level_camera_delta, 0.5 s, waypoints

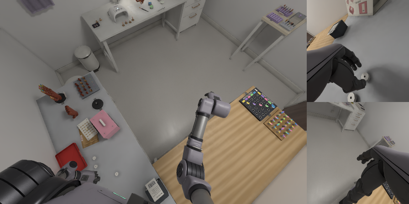R 337 737 279, 0 100 0, 38 0 93, 96, tips 15 -12 123, 26 105 124, 5 106 125, -16 106 122, -40 102 103. L -425 1007 -189, 1 100 1, -95 1 31, 33, tips 15 -23 124, 23 -71 125, 5 -71 125, -11 -40 66, -27 -37 59. Base. Camera 1052, 0 93 36, 100 0 0

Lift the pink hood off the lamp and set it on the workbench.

R500500500 L500500500500500500501t500500500i500499500m500500500r500500500l500500500 B473517500
